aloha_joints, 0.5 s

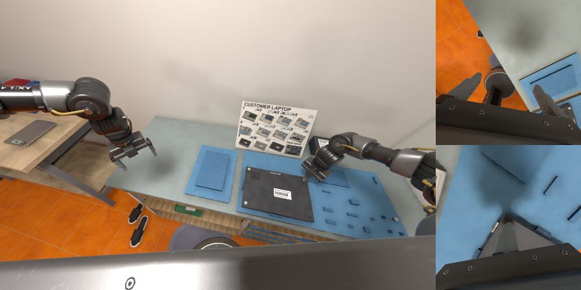R joints 58 60 -86 84 -64 -13 -9, 442 -488 886, 1 0 -100, -87 -49 -1, 0. L joints 105 43 -114 117 -72 3 15, 455 296 1099, 0 0 -100, 54 -84 0, 110. Torso joints 902. Base. Camera 116 -4 1594, 63 -3 -78, -5 -100 0
[1.825, 0.750, -1.998, 2.050, -1.260, 0.056, 0.263, 1.00, 1.009, 1.040, -1.503, 1.463, -1.116, -0.227, -0.156, 0.00, 0.902, 0.000, 0.000, 0.000]

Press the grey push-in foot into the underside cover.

[1.824, 0.744, -1.998, 2.044, -1.260, 0.058, 0.263, 1.00, 0.990, 1.023, -1.508, 1.425, -1.089, -0.222, -0.180, 0.00, 0.902, 0.000, 0.000, 0.000]
